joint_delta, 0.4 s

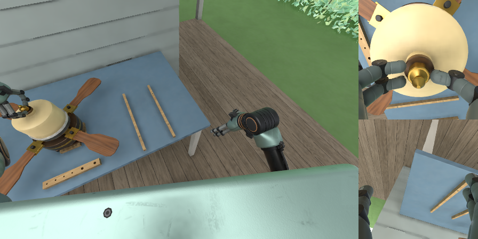R joints -16 21 136 20 -88 -115, 417 -253 221, 48 10 -87, -59 77 -23, 126, tips 0 -75 146, 12 74 147, -12 74 147. L joints 47 45 50 29 -105 159, 530 621 291, 0 0 -100, 99 12 0, 30, tips 0 24 129, 12 -23 131, -12 -23 131. Torso joints 815. Base. Camera 119 -6 800, 50 -5 -87, -10 -99 0

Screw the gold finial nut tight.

Rt500500500i500500500m500500500 L500499500500501554493t500495500i500505500m500505500 B500500500
